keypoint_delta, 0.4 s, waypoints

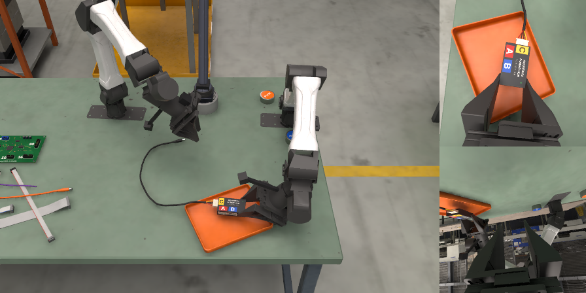R -75 867 916, 77 64 -5, 7 0 100, 41. L 56 946 712, -58 81 10, 13 -3 99, 44. Camera 988, 0 71 71, 100 1 0

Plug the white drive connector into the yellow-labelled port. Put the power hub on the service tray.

R500500500500500500500500500 L500500498499500495500500505
